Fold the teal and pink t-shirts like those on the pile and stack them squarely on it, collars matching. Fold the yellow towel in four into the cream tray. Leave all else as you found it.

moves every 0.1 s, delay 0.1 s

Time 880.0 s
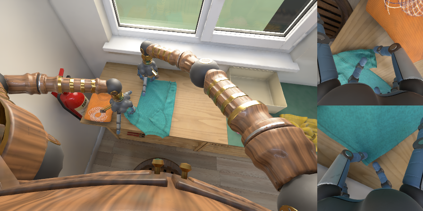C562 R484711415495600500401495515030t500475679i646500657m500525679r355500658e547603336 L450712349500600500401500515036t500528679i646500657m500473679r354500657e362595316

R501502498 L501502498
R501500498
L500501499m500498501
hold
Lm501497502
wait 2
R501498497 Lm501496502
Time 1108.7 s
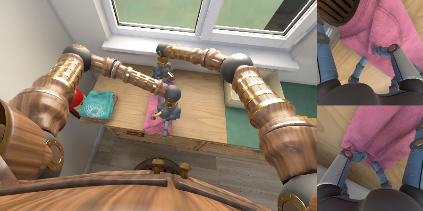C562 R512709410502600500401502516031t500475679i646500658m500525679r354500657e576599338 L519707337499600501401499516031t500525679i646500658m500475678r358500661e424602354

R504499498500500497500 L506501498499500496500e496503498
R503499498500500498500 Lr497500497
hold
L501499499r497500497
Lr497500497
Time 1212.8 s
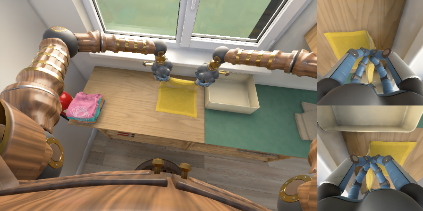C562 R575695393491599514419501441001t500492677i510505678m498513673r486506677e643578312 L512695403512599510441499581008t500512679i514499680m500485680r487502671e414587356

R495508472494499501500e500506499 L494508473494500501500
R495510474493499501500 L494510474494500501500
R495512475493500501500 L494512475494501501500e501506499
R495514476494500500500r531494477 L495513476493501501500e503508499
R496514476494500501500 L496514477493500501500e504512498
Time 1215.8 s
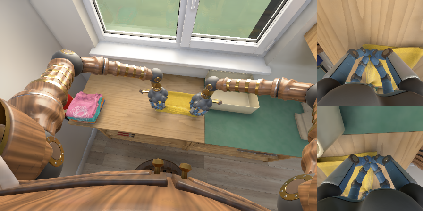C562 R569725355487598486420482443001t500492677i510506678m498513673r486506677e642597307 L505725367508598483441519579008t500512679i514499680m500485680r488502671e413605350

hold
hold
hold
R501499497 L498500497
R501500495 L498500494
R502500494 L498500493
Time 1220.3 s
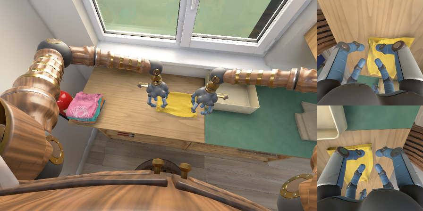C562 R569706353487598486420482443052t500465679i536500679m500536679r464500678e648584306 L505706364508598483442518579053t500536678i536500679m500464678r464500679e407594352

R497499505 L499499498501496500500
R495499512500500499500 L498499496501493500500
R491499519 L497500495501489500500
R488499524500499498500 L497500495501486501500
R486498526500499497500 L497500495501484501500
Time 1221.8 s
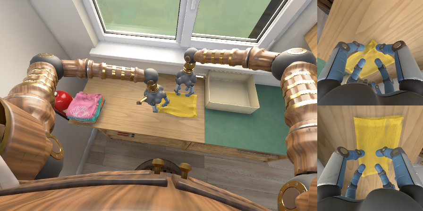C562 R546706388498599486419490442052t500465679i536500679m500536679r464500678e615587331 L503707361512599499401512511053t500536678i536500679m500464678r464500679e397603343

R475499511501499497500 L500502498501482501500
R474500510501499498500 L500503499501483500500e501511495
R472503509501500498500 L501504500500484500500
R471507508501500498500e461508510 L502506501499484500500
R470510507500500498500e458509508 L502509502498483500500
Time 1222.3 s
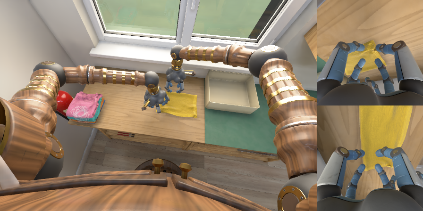C562 R529708395503599487419495441052t500465679i536500679m500536679r464500678e594590338 L503710361511599504404512475053t500536678i536500679m500464678r464500679e397612339

R469514507500500498500e454514506 L502511504498483500500
R467516507500500498500 L503513504499484499500
R469516506501500498500 L503513505499486499500
R472515504501500498500 L503511504499487499500
R478512503 L503509503499489500500
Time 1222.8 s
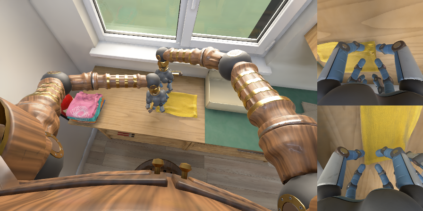C562 R512716399507599486419497441052t500465679i536500679m500536679r464500678e569598339 L504717364511599503416511447053t500536678i536500679m500464678r464500679e400620334

R484508501501500499500 L502507502500492500500
R492503500 L502503501
L501500499500499500500
hold
L501499499
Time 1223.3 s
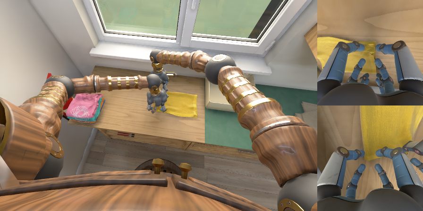C562 R508719400508599486419499441052t500465679i536500679m500536679r464500678e562600338 L505719365511599503420511441053t500536678i536500679m500464678r464500679e401623333

hold
hold
R501499498 L501499499
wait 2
R502501498 L502502498
R502505498 L503505498
R502509498 L503509499
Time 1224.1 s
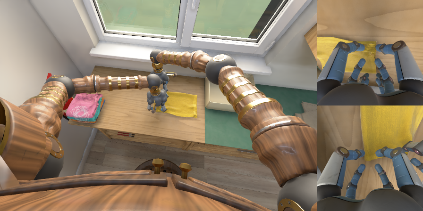C562 R508719399508599486419499441052t500465679i536500679m500536679r464500678e563601338 L505719365511599503420511441053t500536678i536500679m500464678r464500679e401623333

R503511498 L503512499e507503501
R503512498 L503513498
R501512497 L502512498
R501509498 L501510498
R501505498 L500507499
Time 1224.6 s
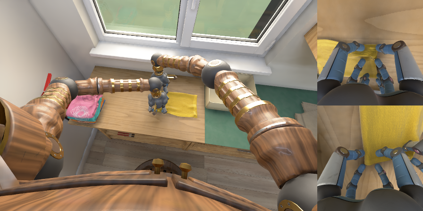C562 R508726399508599486419498441052t500465679i536500679m500536679r464500678e558606336 L506726365511599503420511441053t500536678i536500679m500464678r464500679e404626332

R501502498
Rr500501501 Li498500500r502500500
Lt500498499i493500497m500506498r506501497
L501501499t500494498i488500495m500511496r511501496
Lt500493498i489500496m500511496r511500496
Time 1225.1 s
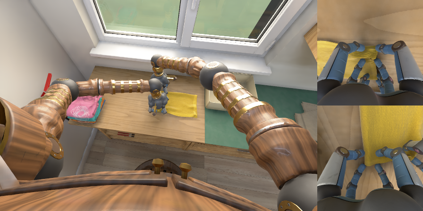C562 R508727400508599487419499441052t500465679i536500679m500536679r465500678e558607336 L506727365511599503420511441051t500535678i534500678m500465678r467500678e404626333

Rr498501502 Lt500496499r507500498
Lt500499500i499500500m500502500r502500500
Rt500503500i497500500m500497500r500501502 Lt500499500i499500500m500502500r502500500
Rt500506500i495500500m500494500r504500501 Lt500491496i488500494m500512494r512500494
Ri494500500r505500500 Lt500482491i476500486m500524486r524500486
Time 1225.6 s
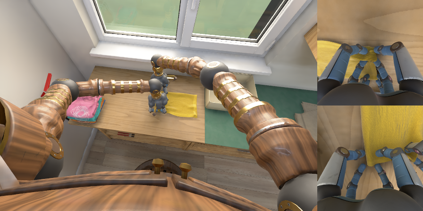C562 R508727400508599487419499441049t500466679i535500679m500535679r466500679e558606336 L506728365511599503420511441034t500528676i523500675m500475675r476500675e404626332

Rt500506500i494500500m500494500r505500500 Lt500482491i475500485m500525485r525500485
Rt500506500i494500500m500494500r505500501 Li481500489
Rt500506500i494500500m500494500r504500501 Lt500488494m501519489
Rt500506499i493499499m500494499r504500500 Li481499489m501520489r518499489
Rt500506500i493499499m500493499r505500500 Lt500488493m501520488r519499488
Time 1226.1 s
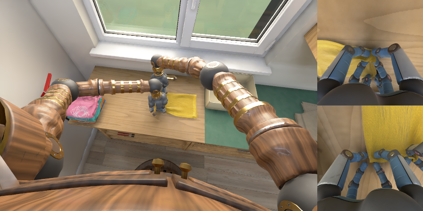C562 R508727399508599487419499441029t500477679i527501680m500525679r475500679e558606336 L506728365511599503420511441015t500519673i514501671m499484672r486502671e404626332

Rt500505500i492499499m500494499r505500500 Lt500487493i480499488m501521487r520498488
Rt500505500i492500499m500494500r504500500 Lt500486492r520498487
Rt500506500i495500499m500494500r505500500 Li479499487m501522486r521498487
Rt500505500i497500498m500493499r505500500 Lt500486492
Rt500506500m500492499r505500500
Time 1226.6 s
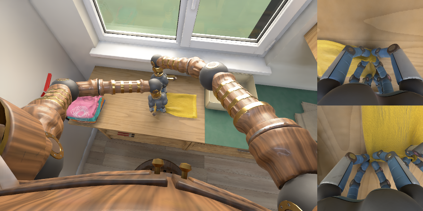C562 R508727399508599486419499441014t500485679i524501681m500519680r483500679e558607336 L506728365511599504420511441015t500519674i514501672m499484673r486501672e404626332

Rt500506500m500492499r505500500 Lt500485491i478499486m501523485r522499486
Rt500506500m500492499r505500500
Rt500507499m500497498r506500500
Rt500509500r506500500
Rt500508499m500498498r508499499
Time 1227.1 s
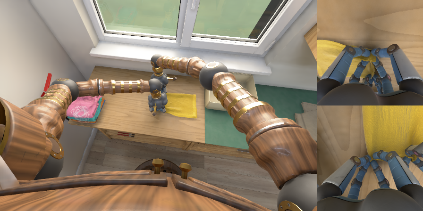C562 R508727399508599486419498441004t500492682i524501680m500516680r488501681e558607336 L506728365511599504420511441015t500519674i514501672m499484673r486501672e404626332

Rr509499500
Rr510498499
Rt500515492i485499492m500484491r517498488 Lt500484491
Rt500527485i472499483m499471481r530498476
Rt500535478i463499475m499463472r541498464 Li477499485
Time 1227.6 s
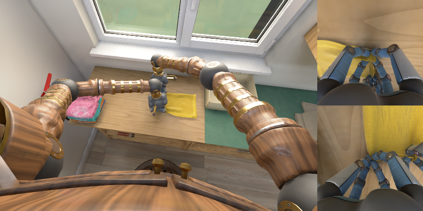C562 R508727400508599487419499441000t500493682i520501678m501512678r490503682e558606336 L506728365511599504420511441015t500518674i514501672m499484673r486501672e404626333

Rr541497466 Lt500484490m501524484r523499485
Rm499466474
hold
Lm501525484
hold
hold
hold
Lr524498484
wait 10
Ri466499476
hold
hold
hold
hold
R501497498 L501496499
R502493498e500495502 L501492499
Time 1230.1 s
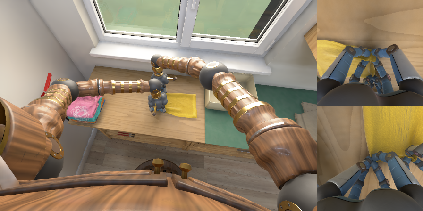C562 R508727399508599486419499441000t500496681i519501678m501511677r490504681e558606336 L506727365511599503420511441014t500518675i514501673m499484674r486502673e404626333

R503488498e504491504 L502489498i476499485
R503484498 L503486498i476499484
R503482498 L503483498t500483489
R505481497 L504482498m501525483
R506481498 L506482498
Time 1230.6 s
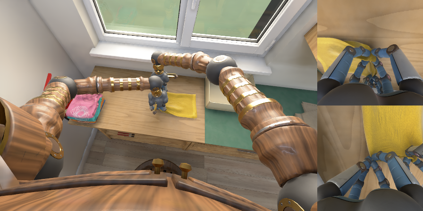C562 R510719399508599487419499441000t500496681i519501678m501511677r490504681e565600339 L507719365511599504420511441014t500518675i514501673m499485674r486502673e403624334

R506482498 L506482498e503491508
R506482497 L506482498
R508482498 L507482499
R508484497 L508485498
R508485498e507491502 L508486498
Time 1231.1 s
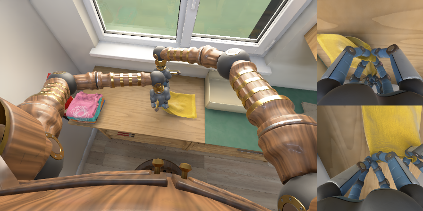C562 R513710398508599487419499441000t500496681i519501678m501511677r490504681e574594340 L511710364511599504420511441014t500518675i514501673m499485674r486502673e404620337

R507488498t500526484i472499483m499473481r534496475e504492502 L507488498
R505491498t500520489i480499489m499481488r526496483 L504491498
R503495498t500517491i484499492m499484491r522496486 L502496499
hold
hold
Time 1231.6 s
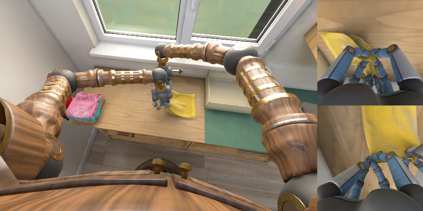C562 R515706398508599486419499441000t500495681i520501678m501511678r489504681e577591341 L512707364511599503420511441014t500518675i514501673m499485674r486502673e405619338

hold
hold
hold
R505494498 L505494498
R509489498 L510489497
R514484497 L514485496
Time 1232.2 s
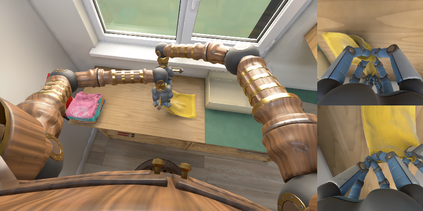C562 R516705398508599486419499441000t500495681i520501678m501511678r489504681e578590341 L514705364511599503420511441014t500518675i514501673m499485674r486502673e406619339

R518481495 L518482496
R520477496t500519490i482499490m499482489r525496484 L520479496
R521475496e520484500 L522476495e518491513
R522475495t500521488i478499488m499479487r529496481e520482499 L522476495e519489513
R522475495t500524486i475499485m499475484r532496478 L522476495
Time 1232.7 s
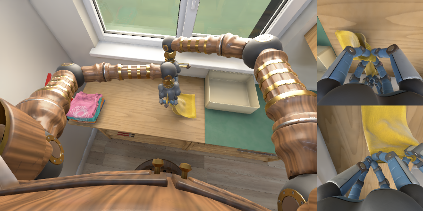C562 R527692396508599487419499441000t500495682i520500678m501511678r489504681e593580340 L525693362511599504420511441014t500518675i514501673m499485674r486502673e414615345

R522475496t500527484i471500482m499472481r535496474 L521476495
R522476495t500530481i468500479m499469477r538496470 L522476496
R523475496t500532479i465499476m499466474r541496467 L522476496
R523476496e517484496 L523476495500501500500
R524475495 L525476495
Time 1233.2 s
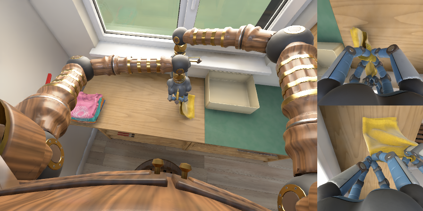C562 R538681394508599487419499441000t500496681i519501678m501511677r490504681e604574338 L536681360511599503420511441014t500518675i514501673m499485674r486502673e423611349

R525475494499501500500 L526476494500501500500e527487511
R526475495 L527476494e527486510
R526475496500501500500 L527475495500501499500e527487509
R524476496 L523476496
R521477496500502500500 L518477496500502500500
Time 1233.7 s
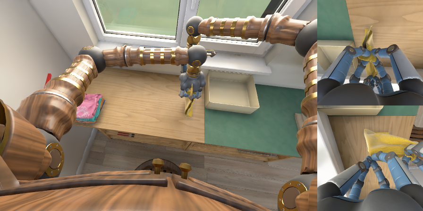C562 R553666392508599487418499443000t500496681i519501678m501511677r490504681e619561332 L551667358511599503419511443014t500518675i514501673m499485674r486502673e439603356

R516477497500503499500 L512477497501503500500
R513478498500504499500t500530481i469499479m499469477r538496471e506487496 L506478499501505500500
R510478499500509500500i467499478m499468476r539496469e507487496 L499478501501509500500e501485505
R508478500501514500500t500528483i470499481m499471479r536496473 L493478503502514500500e495482505
R508479501502516500500t500526485i474500483m499474482r533496476 L489478506502516500500
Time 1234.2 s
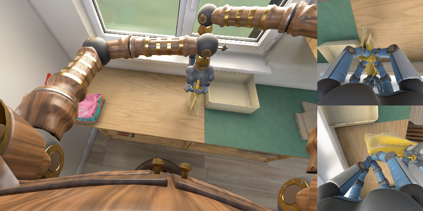C562 R561654392506599487411500455000t500495681i519500678m501511677r490504681e626554327 L554655359511599504411512456014t500518675i513501673m499485674r486502673e442595359

R507480500502516500500t500528483i470500481m499471479r536496473 L487480507501516500500
R507480501502516500500t500531481i467500478m499468476r540496469 L486480509502516500500
R506481501502516500500t500532479i466500476m498466474r541496467e505489495 L485482509502516500500
R503482500502516500500 L486482509502516500500
R502483500502516500500m498466474 L486482510502516501500
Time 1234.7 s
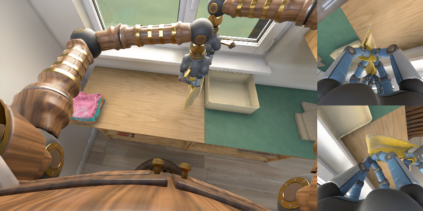C562 R565645392502599490402500482000t500497681i519501678m502511678r490505681e630549324 L547646363512599504402513482014t500518675i513501673m498485674r486502673e436589360

R502484499502516501500 L487484509502516501500e491486502
R502485498502516502500 L489485509502516501500e492485502
R502485497502516502500 L489486509502516502500e494486502
R501486496501516501500 L489486509502516502500e493489501
R500487495501516501500 L489487510502516501500e493488501
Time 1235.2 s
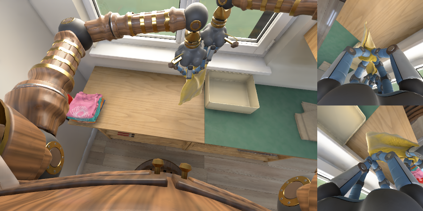C562 R566636392497600494401498516000t500497680i519500678m502511678r490506681e635542319 L541637370511599504402510517014t500518675i513500673m497485674r486503673e430580361

R500487495502516502500 L489487511502516502500e494489501
R500487494502516502500t500530480 L489487511502516502500e496490501
R499488493502516501500 L489488511502516501500
R499490494502514501500e503492495 L490490510501514501500
R499491494501512501500 L491492509501513502500
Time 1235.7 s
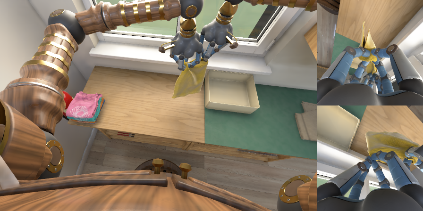C562 R566629390493600499411494545000t500497681i519500678m502511678r490505681e639536314 L535630376510599504411507546014t500518675i513500673m496485674r486503673e426574361

R499493495501510501500t500528482i468500479m498469477r538495471 L492494507502511501500
R499495496501508501500t500522487i476500485m498476484r530495479 L494495505501508501500
R499497497t500516491i484501491m498484490r522495486 L497497503
hold
Rt500516491m497484491 L499499499501500500500
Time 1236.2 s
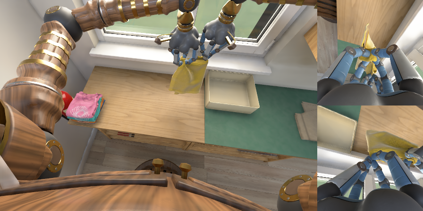C562 R566627388492600501417493555000t500496681i520499678m503511678r489505681e641534312 L533628379509600504417505556014t500518675i512500673m496485674r486503673e425572361

hold
hold
Ri483501491
R498499498 L498499498
R498499499500501500500
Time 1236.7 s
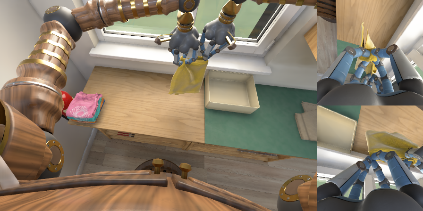C562 R566627388492600501417493555000t500496681i520499678m502511678r489505681e641534312 L533628379509600505417504556014t500518675i512500672m496485674r486503673e425572361

R498499499 L498500498
R498499499500500500500
hold
hold
hold
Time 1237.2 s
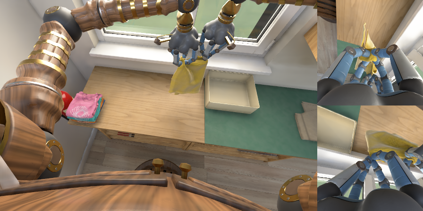C562 R565627388492600501417493555000t500496681i520499678m502511678r489505681e640535312 L533629379509600505417504556014t500518675i512500672m496485674r486503673e424572361

hold
hold
hold
hold
hold
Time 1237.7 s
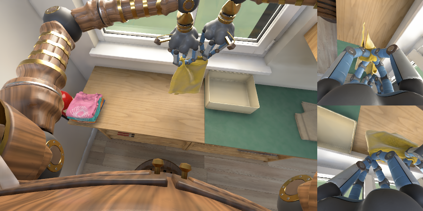C562 R565627388492600501417493555000t500496681i520499678m502511678r489505681e640535312 L533629379509600505417504556014t500518675i512500672m496485674r486503673e424572361

hold
hold
hold
hold
hold
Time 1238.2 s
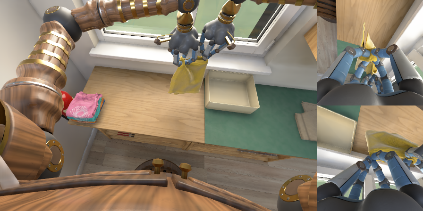C562 R565627388492600501417493555000t500496681i520499678m502511678r489505681e640535312 L533629379509600505417504556014t500518675i512500672m496485674r486503673e424572361

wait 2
R497500492500501500500 L496499493500502500500
R494501484500502500500 L493501488499503500500
R491502477500504500500e502497497 L490502482499504500500
R489503472499505501500e503496496 L487503478499504501500
R488505468499505501500e504498495 L485505475499505501500
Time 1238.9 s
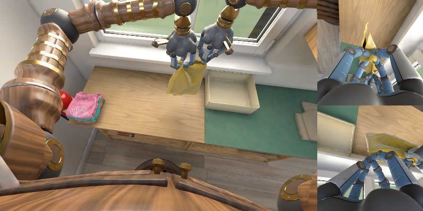C562 R563629381492600501420493559000t500496681i520499678m503511678r489505681e642533310 L530629373509600504420505560014t500518675i512500672m496485674r486503673e421574360

R487507466499505501500e504499496 L486507473499506501500e488505497
R487508466499506501500e504500496 L486509472499506501500e488505496
R488508466499506501500t500519490i479501489m497481488r527495483e504501496 L487509473499506501500
R489510466498505501500t500522487i476501486m497477485r530495479e505502496 L488510473498506501500
R490510466498505501500t500525485i472502483m497474482r534495476e504503497 L489509473498506501500
